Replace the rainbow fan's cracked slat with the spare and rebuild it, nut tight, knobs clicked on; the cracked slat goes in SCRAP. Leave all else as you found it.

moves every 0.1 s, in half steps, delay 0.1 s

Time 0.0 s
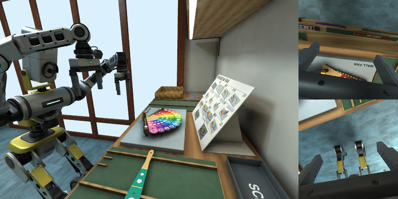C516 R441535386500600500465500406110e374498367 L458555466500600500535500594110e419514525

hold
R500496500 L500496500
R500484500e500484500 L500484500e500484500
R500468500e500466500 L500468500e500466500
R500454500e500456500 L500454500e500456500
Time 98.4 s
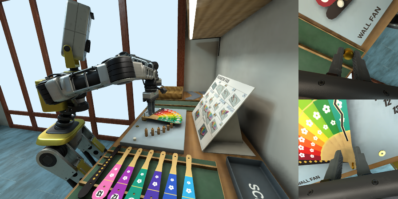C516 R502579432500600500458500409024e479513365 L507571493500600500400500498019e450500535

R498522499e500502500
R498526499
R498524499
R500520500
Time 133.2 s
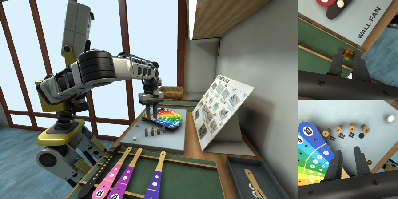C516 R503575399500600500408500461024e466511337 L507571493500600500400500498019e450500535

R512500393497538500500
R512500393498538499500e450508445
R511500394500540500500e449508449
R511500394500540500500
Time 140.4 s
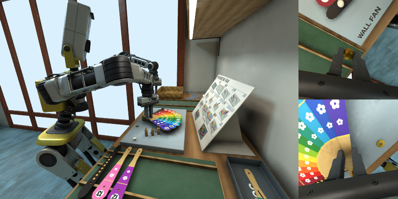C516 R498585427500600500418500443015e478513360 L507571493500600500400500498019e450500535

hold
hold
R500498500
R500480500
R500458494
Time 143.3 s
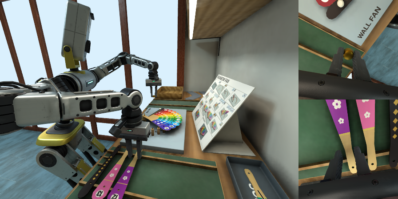C516 R487591354500600500403500526024e431526309 L507571493500600500400500498019e450500535

hold
hold
hold
R500500500500500500476
hold
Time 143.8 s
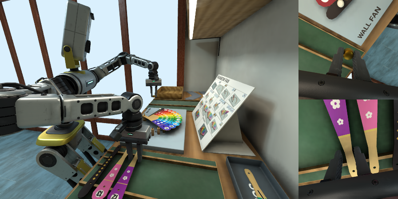C516 R487593354500600500403500526024e431526309 L507571493500600500400500498019e450500535

hold
hold
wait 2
R500478500
R500452503
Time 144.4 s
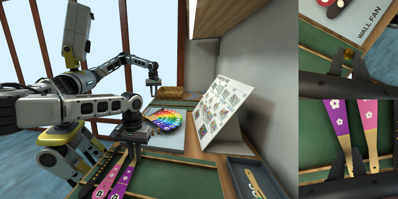C516 R487592354500600500403500526015e431526309 L507571493500600500400500498019e450500535

R502428510
R503416524499498502500
R507430553499486502500e540460518
R511454583500474500500e561448533
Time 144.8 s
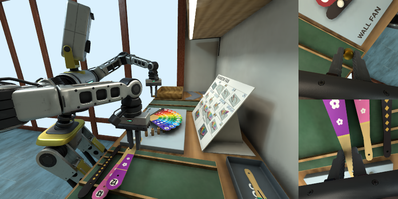C516 R487577357500600500403500524015e435521311 L507571493500600500400500498019e450500535

R514478601500468500500
R516494608502468501500
R516500611502470501500
R516502611501470498500
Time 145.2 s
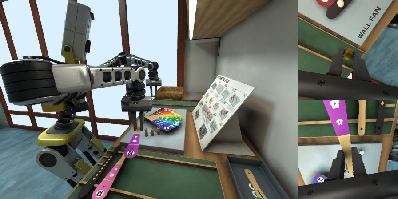C516 R490573379499600499400499502015e452512322 L507571493500600500400500498019e450500535

R516500611501470498500e575472579
R516500611503470500500e568474584
R516500611503470500500
R515502609502470501500
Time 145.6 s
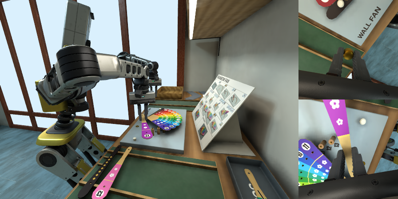C516 R493573403500600500402500480015e466507340 L507571493500600500400500498019e450500535

R516504605500470500500
R515508594501472498500
R509520563501482498500
R506532534501492498500
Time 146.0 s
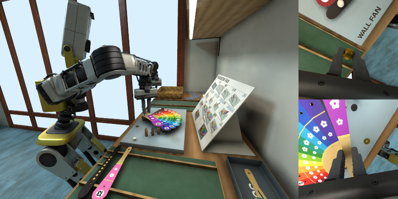C516 R496574424500600499409499460015e475508357 L507571493500600500400500498019e450500535

R504532511
R500520503
R498508499
hold
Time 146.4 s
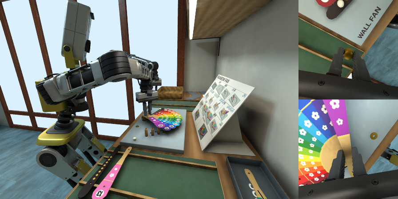C516 R497579426500600500409500458015e477510359 L507571493500600500400500498019e450500535

R501502498
hold
hold
hold
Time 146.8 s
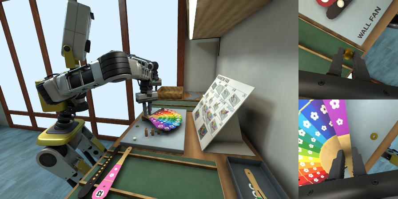C516 R497580426500600500409500458015e477510358 L507571493500600500400500498019e450500535

hold
R500502500
R500504500
R500508500e500498503
R500510500e500498503
R500510500
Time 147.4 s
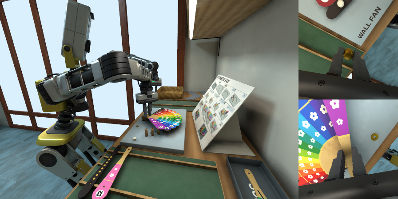C516 R497581426500600500409500458015e477510359 L507571493500600500400500498019e450500535

R500510500
R500510500
R500510500
R500510500
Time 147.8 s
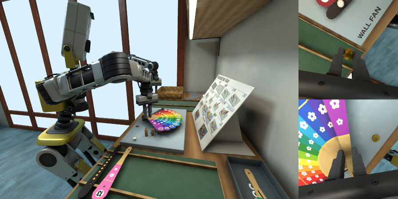C516 R497583426500600500409500458015e477511359 L507571493500600500400500498019e450500535

R500508500
hold
hold
hold
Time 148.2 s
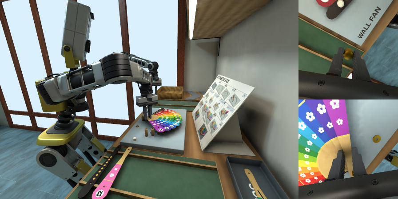C516 R497584426500600500409500458015e477512359 L507571493500600500400500498019e450500535

R500500500500500500510
R500500500500500500509
hold
hold
R498488499
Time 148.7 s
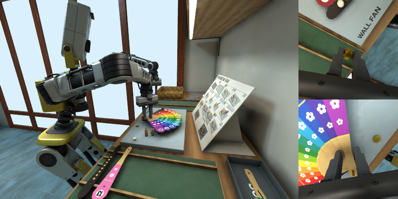C516 R497584426500600500409500458024e477512359 L507571493500600500400500498019e450500535

R500468497
R494456479500504500500
R485460450500514500500
R475472421500522500500
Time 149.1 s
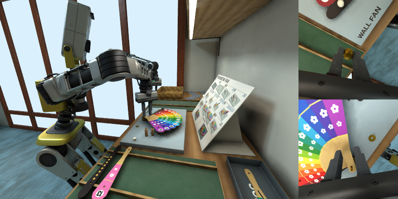C516 R495577421500600500407500462024e474508354 L507571493500600500400500498019e450500535

R471488405500528500500e451492409
R467498396500530500500e443500407
R469500395499530502500e436506409
R469500395499530502500
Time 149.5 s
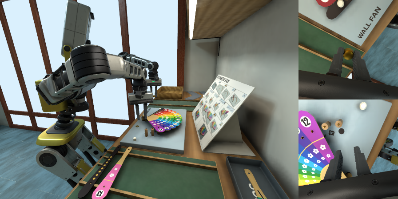C516 R489575400500600500402500482024e462508334 L507571493500600500400500498019e450500535

R469500395499530502500
R467500396500530500500
R467500396500530500500
R469504395499530502500
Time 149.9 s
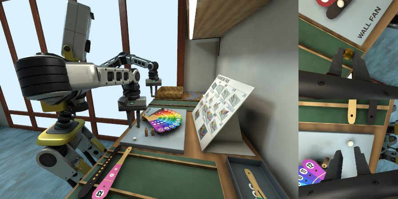C516 R482575378501600501400501505024e444515316 L507571493500600500400500498019e450500535

R469508395499532502500
R473522409499528502500
R480546434497518500500
R490556460497508500500
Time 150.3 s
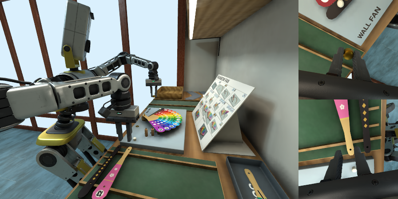C516 R476580359500600500403500524024e426527307 L507571493500600500400500498019e450500535

R494546482
R498528493
hold
R500504500
